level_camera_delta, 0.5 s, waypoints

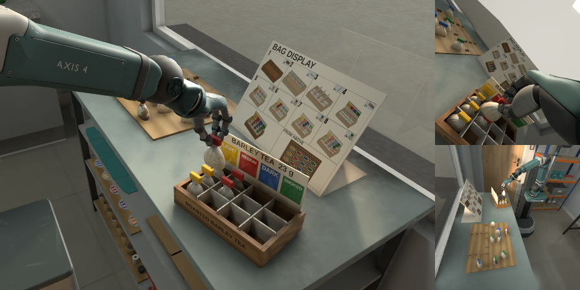R 11 432 646, 16 98 10, 62 -18 77, 8, tips 15 35 124, 21 58 125, 4 58 125. Base. Camera 642, 3 57 82, 100 -5 0

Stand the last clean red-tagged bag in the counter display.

R506560467499506500492t500503499i500498499m500498499
